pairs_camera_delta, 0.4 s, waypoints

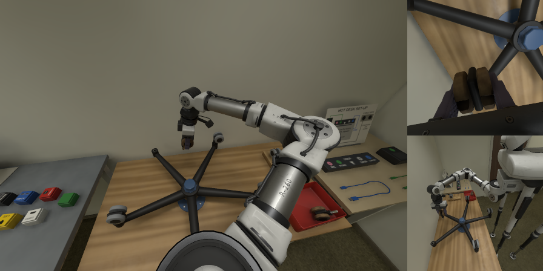R -75 33 628, -14 74 66, 4 67 -74, 44. Base. Camera 1400, 0 -75 -66

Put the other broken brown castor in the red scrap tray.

position x=+143 y=+29 z=-37 rotation rx=-0.4 ry=+1.3 rz=+7.4 grip=-10 | base forward=+0 left=+0 turn_left=+0.0
